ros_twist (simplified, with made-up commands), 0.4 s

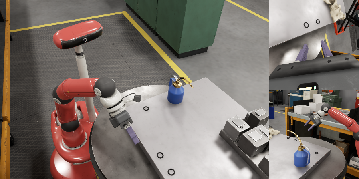R 566 225 1009, 57 27 -78, 82 -9 57, 44. Camera 1022 37 1706, -68 28 -67, 39 92 0

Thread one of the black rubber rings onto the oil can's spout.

twist: {linear: {x: 0.049, y: 0.139, z: -0.112}, angular: {x: 1.11, y: 0.80, z: -0.84}}
gripper: {position: 0.044}
